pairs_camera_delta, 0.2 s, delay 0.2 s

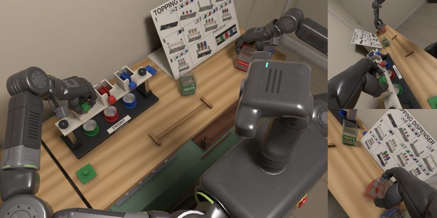R 345 -229 1151, 1 57 82, -87 -40 28, 53, tips 15 12 124, 24 80 125, 7 80 125, -10 40 66, -21 39 59. L -238 -5 851, -3 53 85, -73 57 -38, 10, tips 15 -29 124, 16 -62 125, 7 -45 62, -10 -43 56, -22 -42 51. Base. Camera 905, -1 -56 -83

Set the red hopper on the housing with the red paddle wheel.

R: position x=+0 y=+0 z=+0 grip=-18 thumb thumb_x=+1 thumb_y=+16 thumb_z=-2 index index_x=+0 index_y=-8 index_z=+0 middle middle_x=-1 middle_y=-7 middle_z=-1 ring ring_x=+0 ring_y=+0 ring_z=-2 little little_x=+0 little_y=+0 little_z=-2 | L: position x=+0 y=+0 z=+0 grip=-10 thumb thumb_x=+4 thumb_y=-33 thumb_z=-14 index index_x=+6 index_y=+32 index_z=-16 middle middle_x=+0 middle_y=+1 middle_z=+1 ring ring_x=+0 ring_y=+0 ring_z=+0 little little_x=+0 little_y=+0 little_z=+0 | base forward=+0 left=+0 turn_left=+0.0
